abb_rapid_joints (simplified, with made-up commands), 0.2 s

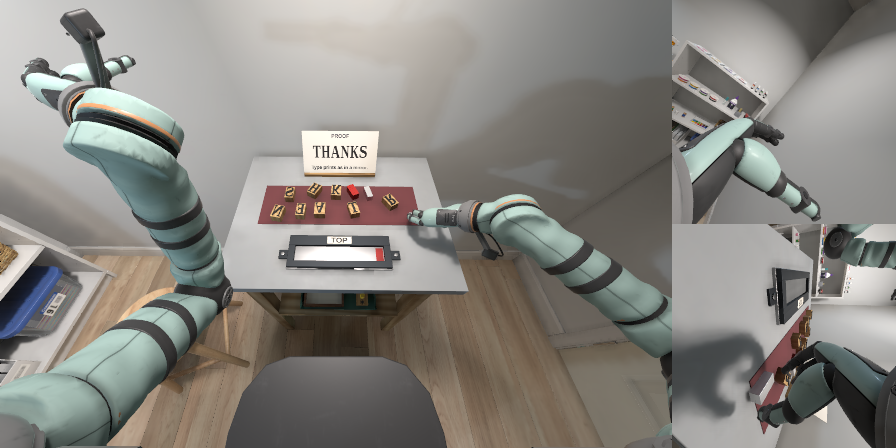R joints 24 61 -22 119 80 -50 -50, 505 -220 38, 68 -1 -73, 1 100 0, 34, tips 13 7 105, 13 71 105, 6 37 62. L joints 50 8 4 134 89 112 -117, 512 333 370, 98 21 -3, 21 -98 0, 81, tips 13 10 103, 18 -89 104, 3 -89 105. Torso joints 193. Base. Head 0 45. Camera 170 -1 499, 56 0 -83, 0 -100 0
T_ROB_R: MoveAbsJ [24.2,61.3,-21.9,118.9,79.9,-50.2,-50.1], v10, fine, tool0;
T_ROB_R: g_MoveTo 33.8;
T_ROB_R: Set_thumb [12.8,7.4,104.8];
T_ROB_R: Set_index [12.6,70.7,105.5];
T_ROB_R: Set_middle [5.5,37.0,62.2];
T_ROB_L: MoveAbsJ [49.9,7.7,4.1,133.8,88.8,112.2,-116.6], v10, fine, tool0;
T_ROB_L: g_MoveTo 80.6;
T_ROB_L: Set_thumb [12.7,10.3,103.3];
T_ROB_L: Set_index [17.8,-89.0,104.3];
T_ROB_L: Set_middle [3.4,-89.5,105.3];
Set_torso [192.6];
Set_base [0.0,0.0,0.0];
Set_head [0.1,45.1];

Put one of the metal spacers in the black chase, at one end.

T_ROB_R: MoveAbsJ [24.9,59.3,-23.0,117.2,77.5,-50.1,-49.4], v80, fine, tool0;
T_ROB_R: g_MoveTo 34.1;
T_ROB_R: Set_thumb [12.8,7.2,104.7];
T_ROB_R: Set_index [12.6,70.9,105.5];
T_ROB_R: Set_middle [5.5,37.0,62.3];
Set_base [-0.1,0.0,0.0];
Set_head [0.2,45.1];
